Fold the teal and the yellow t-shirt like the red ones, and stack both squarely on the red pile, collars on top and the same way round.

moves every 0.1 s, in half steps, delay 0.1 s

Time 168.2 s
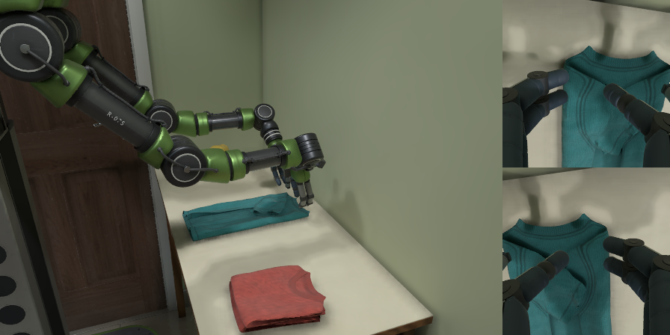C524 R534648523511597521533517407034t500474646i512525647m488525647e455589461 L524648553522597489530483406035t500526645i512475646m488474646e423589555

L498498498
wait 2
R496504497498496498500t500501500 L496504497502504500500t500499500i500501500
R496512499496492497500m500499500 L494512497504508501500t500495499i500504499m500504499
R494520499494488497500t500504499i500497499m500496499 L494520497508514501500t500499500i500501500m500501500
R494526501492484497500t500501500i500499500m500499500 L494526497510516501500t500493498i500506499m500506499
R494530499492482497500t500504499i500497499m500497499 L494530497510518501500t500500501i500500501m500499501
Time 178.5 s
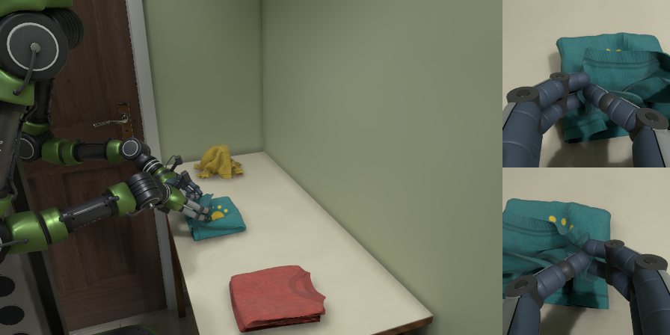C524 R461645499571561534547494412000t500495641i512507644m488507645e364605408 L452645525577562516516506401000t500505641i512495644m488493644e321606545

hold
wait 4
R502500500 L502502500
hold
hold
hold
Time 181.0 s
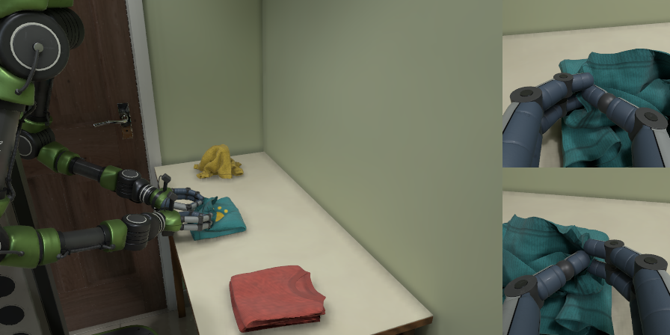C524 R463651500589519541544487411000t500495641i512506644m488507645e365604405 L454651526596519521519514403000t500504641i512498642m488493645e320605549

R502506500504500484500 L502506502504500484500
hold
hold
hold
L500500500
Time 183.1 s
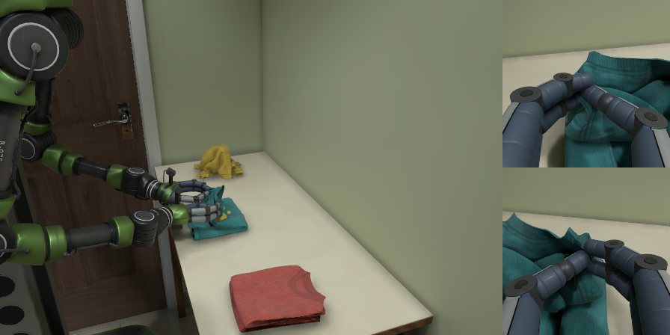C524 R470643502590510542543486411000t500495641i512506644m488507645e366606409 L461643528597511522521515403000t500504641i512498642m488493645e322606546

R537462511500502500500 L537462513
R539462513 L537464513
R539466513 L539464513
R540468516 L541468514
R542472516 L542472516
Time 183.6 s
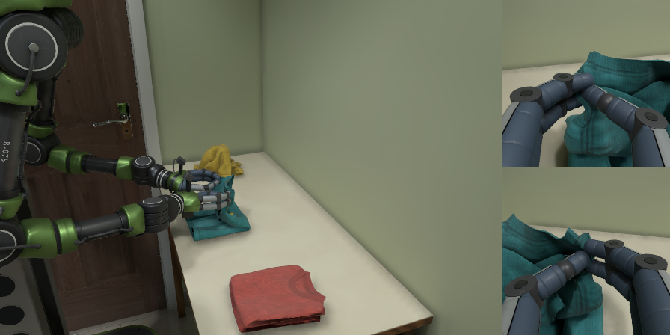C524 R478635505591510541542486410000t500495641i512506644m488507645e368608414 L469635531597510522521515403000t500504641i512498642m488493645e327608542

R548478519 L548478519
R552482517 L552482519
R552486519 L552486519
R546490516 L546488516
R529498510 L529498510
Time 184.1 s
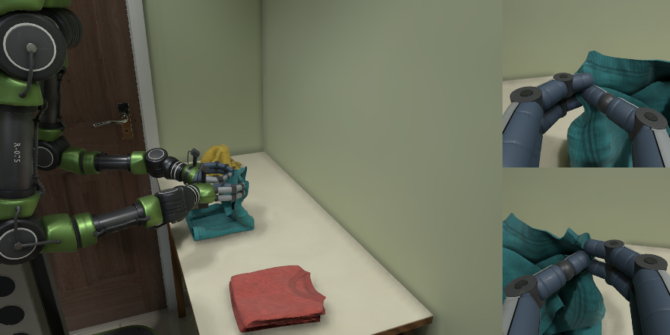C524 R489631509591510541542486410000t500495641i512506644m488507645e375611421 L480631535597510522521515403000t500504641i512498642m488493645e336611540

R510510503 L510508503
R488526496 L489526494
R477538491 L475540491
R467548487 L467550487
R465550487 L465552487
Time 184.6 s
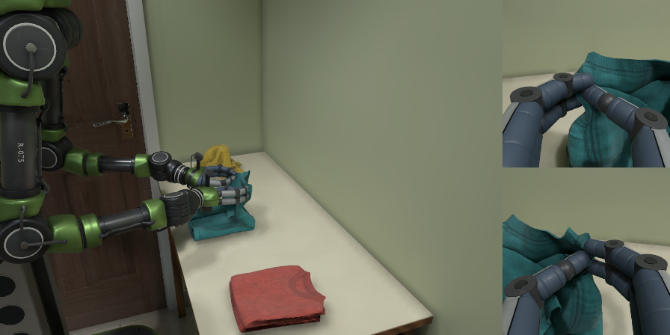C524 R489635509591510541542486410000t500495641i512506644m488507645e377611422 L480635535597510522521515403000t500504641i512498642m488493645e338612540

R463548487 L463548487
R465542487 L463542487
R463536487 L463534487
R461532487 L463532489
R463528487 L465526487
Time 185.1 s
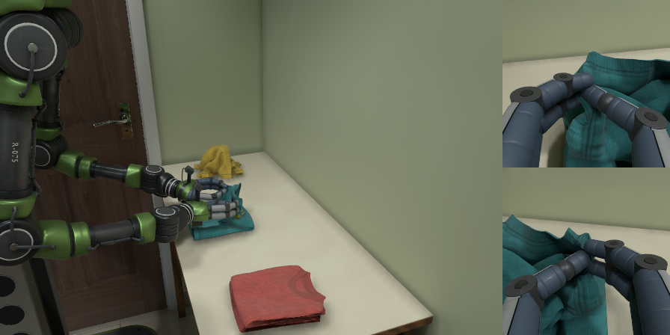C524 R482645506591510541542486410000t500495641i512506644m488507645e373610419 L473645533597510522521515403000t500504641i512498642m488493645e333610541

R467524487 L467524487
R473518490 L471518490
R477514493 L477514493
R483508494 L485508494
R488506496 L488506496
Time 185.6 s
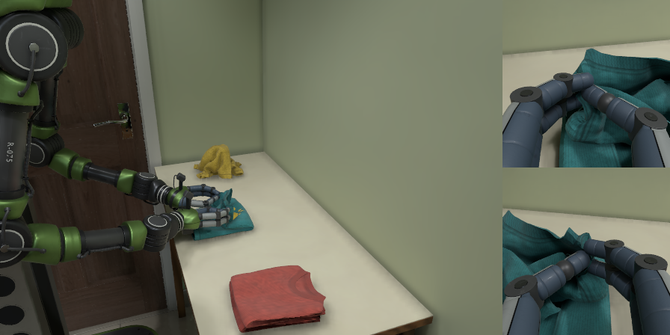C524 R476649504591510541542486410000t500495641i512506644m488507645e371609415 L467649530597510522521515403000t500504641i512498642m488493645e329609543

hold
hold
hold
R496500497 L496500497
R490500497 L492500497500500498500
R483500494 L488502496
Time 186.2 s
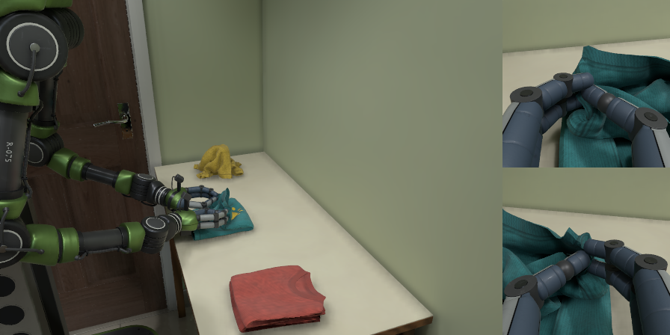C524 R474650503591510541542486410000t500495641i512506644m488507645e370608414 L465650530597510522521515403000t500504641i512498642m488493645e329609543

R479502491500498498500 L484502496
R475502491 L482502496500500498500
R475504491501498496500 L480502495501502496500
R475504491 L480504495
R477504491 L483504494501500496500
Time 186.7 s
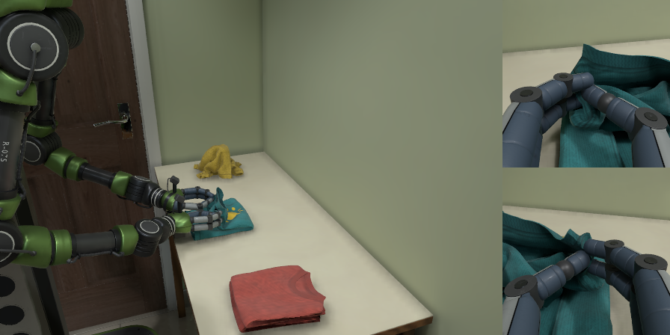C524 R470651502590509542543485411000t500495641i512506644m488507645e368607412 L462651529597508522520515403000t500504641i512498642m488493645e327608544

R479502493500500498500 L485502494
R482502496 L488502496500500498500
R490500497
hold
hold
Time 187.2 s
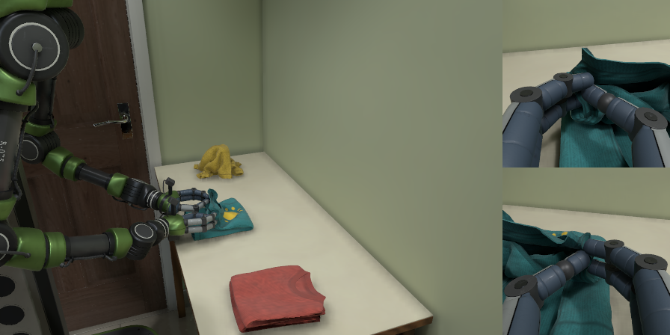C524 R466651500590508542543485411000t500495641i512506644m488507645e367606409 L459651528597507522521515403000t500504641i512498642m488493645e325607545

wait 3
R496500499 L496500497
R492502497502500498500 L492500497
R486502496 L486502496500500498500
R483504494 L484502496
R481504493500500498500 L480504495
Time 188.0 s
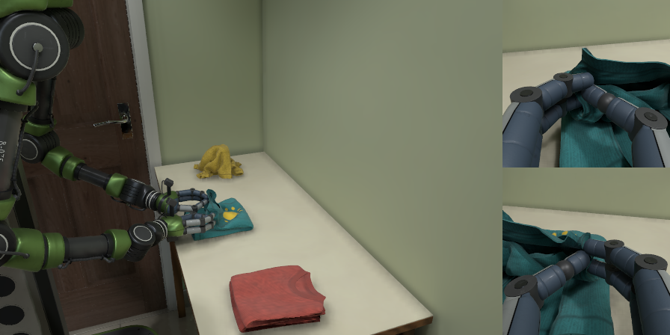C524 R465651500590507542543485411000t500495641i512506644m488507645e367606408 L458651528597506522521515403000t500504641i512498642m488493645e324607546

R481504491 L480504495
R481504493500500498500 L480504495500500498500
R483502494500500498500 L482504496
R484502496 L484504496
R488502496500500498500 L488502496
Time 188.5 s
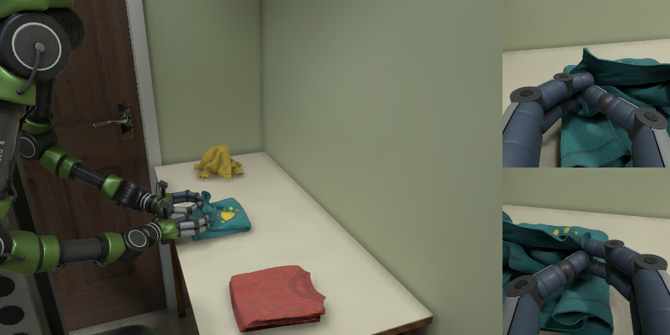C524 R461652498591506542542485411000t500495641i512506644m488507645e367604405 L454652527597505522521515403000t500504641i512498642m488493645e322606548

hold
R496500497
hold
hold
R500500500
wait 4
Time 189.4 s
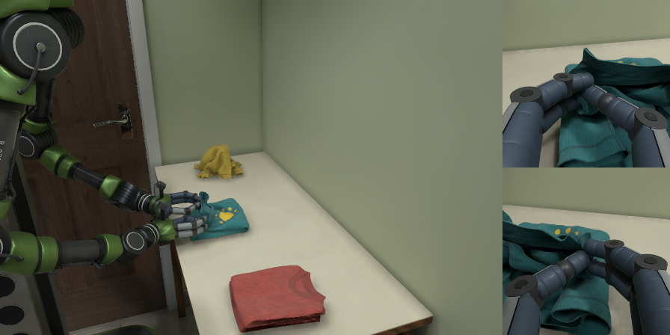C524 R460653498591505542542485411000t500495641i512506644m488507645e367604403 L453652527597505522521515403000t500504641i512498642m488493645e322605549

hold
Rt500514493i500490495m500487494 L498500502t500488494i500507497m500513494
Rt500512494i500491496m500489495 L497500504t500491496i500505498m500511495
R500500498t500507497i500495498m500493497 L497500504502500500500t500495498i500501499m500507497
R501500496t500496501i500503501m500502500 L497500504t500505502i500493502m500498500
R499500496t500489504i500509503m500508502 L497500504t500513504i500487503m500492501
R499500496t500488504i500509503m500509502 L497500504t500513504i500489503m500492501
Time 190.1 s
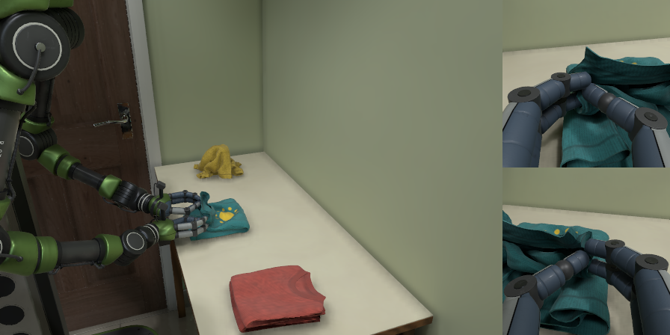C524 R460653498591505542542485411000t500493642i512508644m488508645e366604403 L453653527597505522521515403000t500506642i512494644m488491645e321605549

R499500496t500488503i500510502m500510501 L497500504t500513503i500489502m500490501
R499500494t500495501i500505501m500505501 L496500501t500507501m500494501
R497500494t500495500i500505500m500505500 L494500501t500505501i500494501m500495501
R495500493500502502500 L490500501t500504500i500495500m500496500
R491500493t500496500i500504500m500504500 L486500500
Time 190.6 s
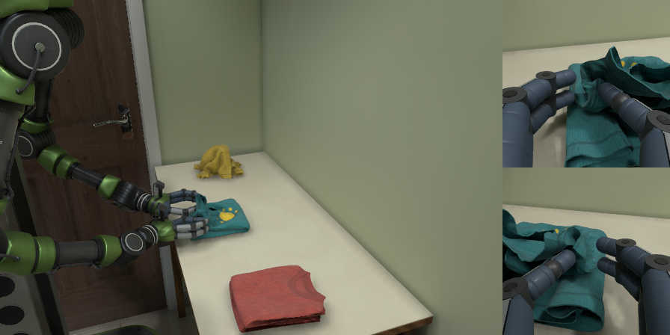C524 R459653496591505542542485411023t500480646i512519647m488519647e365603403 L452653528597505522521515403024t500521646i512481647m488481647e320605548

R487502492t500497500i500503500m500503500 L482502500500500502500t500503500i500496500m500496500
R483502490500500502500t500497500i500503500m500503500 L478502499
R482500487i500503500m500503500 L476500499499500504500t500502500
R480498487499500508500 L474498496497500506500
R480498487498500512500t500499500 L472496496495500509500i500499500m500499500
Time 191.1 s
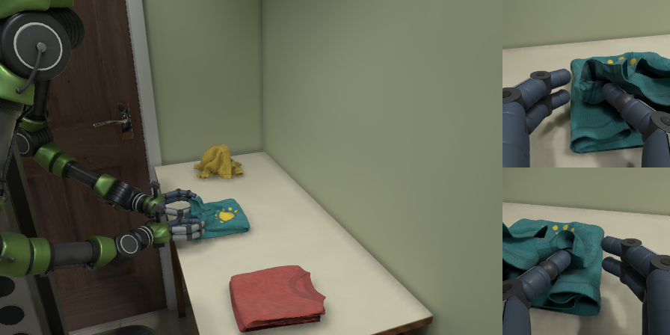C524 R456653494591507541542485410031t500475646i512524647m488524647e365602400 L447653527597507522521515403032t500525645i512476647m488476647e318603550

R478496487498500516500t500499500 L470496496492500513500t500501500m500499500
R476494485498500516500t500499500i500501500m500501500 L468492496492500515500i500498500m500499500
R474490484496500516500 L466492497492500515500i500499500m500499500
R474490482496500516500t500499500 L464490497494498515500t500501500i500499500m500499500
R474488480496500516500 L462490497494498515500
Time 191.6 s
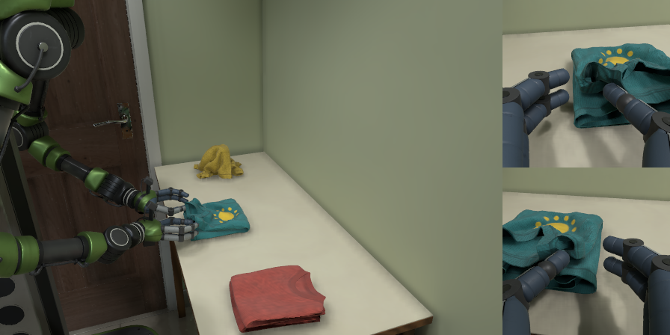C524 R451652491589518541543488411034t500474646i512525647m488525647e363598394 L440652527596518521519512403034t500526645i512475647m488475647e312600555

R472488480498502516500t500499500i500501500m500501500 L460488495494500513500t500501500i500499500m500499500
R472488480498502514500 L460488497492500513500
R472488484498500514500 L462486497492500511500e487472551
R480490485499500510500 L470490498495500509500e496478544
L482494498497500506500e500486530
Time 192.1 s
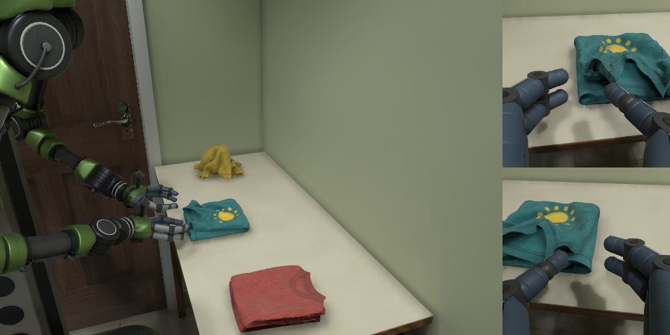C524 R445650487587529540544491411036t500473646i512526647m488526647e363593385 L432650526594529520518509402036t500527646i512474647m488474647e308594565

R497498495 Le502494514
R500498500
hold
hold
hold
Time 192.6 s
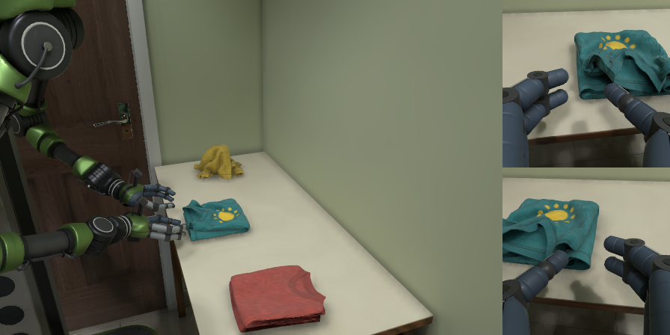C524 R444649486587530540544492411036t500473646i512526647m488526647e363592383 L430649525593531520518508402036t500527646i512474647m488474647e307592568

hold
R500498502500498500500 L502496500498500498500
Rt500501500i500499500m500499500 L502496500498502498500t500499500i500501500m500501500e488500484
R502496502504494503500 L504492501496506497500e475500458
R502496502506490503500i500498500m500498500 L502494498494510499500e467498431
R501496504505486505500t500503499i500497499m500497499 L503496496494516501500t500498500i500502500m500502500
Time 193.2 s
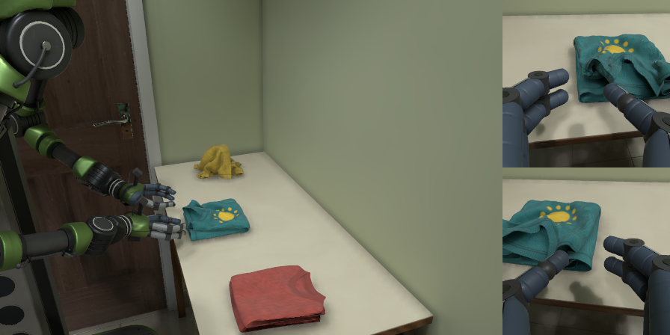C524 R444648487586530542546493411035t500474646i512525647m488525647e362591384 L431648526594529519517506402035t500526646i512475647m488475647e306592567

R499494506505480505500t500501500i500498500m500498500 L501498494492522503500t500494499i500505499m500504499
R501492508507476505500t500503499i500498499m500498499 L503498494492526503500t500497499i500503499m500502499
R505490509511472506500t500506499i500495499m500495499 L509494495488528500500t500491497i500507498m500507498
R508488513510474514500t500501500i500499500m500499500 L515490496485526506500t500499500i500500501m500500501
R512484516505480523500t500507498i500494499m500494499 L519486495482520516500t500495499i500504500m500504500
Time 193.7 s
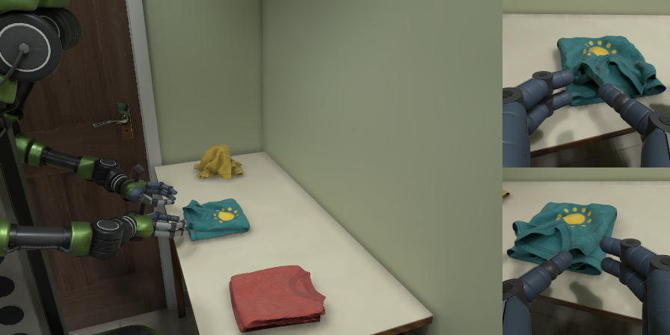C524 R444647488577530557559500419026t500478645i512521646m488521646e342593407 L432646524596529501501499400022t500519644i512480645m488480645e300593538

R516480518500486530500t500501501i500498501m500498501 L523482495481514524500t500501502i500501501m500501501
R517480521497490534500t500506499i500496499m500496499 L527480496480510528500t500497499i500504499m500504499
R519480521497492534500t500501502i500499501m500499501 L529478496482508528500t500490497i500508498m500508498
R521480523497492534500t500505499i500496499m500496499 L531480496482508530500t500499500i500502500m500501500
R523482521497492534500t500510496i500491497m500491497 L531482496482508530500t500495499i500505499m500505499
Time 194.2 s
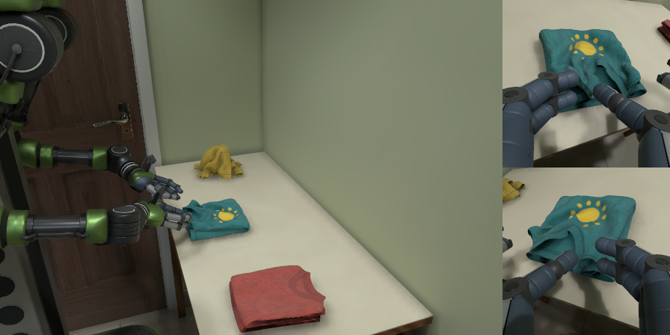C524 R447643493563546563565514425018t500483645i512517646m488517646e344597418 L437643523588545487493485401011t500513643i512486645m488485645e308597525

R523484521499492536500t500502500i500498500m500498500 L531486498482506530500t500503502i500499501m500499501
R523488521497494536500t500504499i500497500m500498500 L531490498482506530500t500496499i500503499m500504499
R523492521495496536500t500497502i500503502m500503502 L531492498482504530500t500502502i500499501m500500501
R521496521493498533500t500502500i500498500m500498500 L529496498484502530500t500499500i500501500m500501500
R522498519493500533500t500498501i500501500m500501500 L527498498485500532500t500495498i500505499m500504499
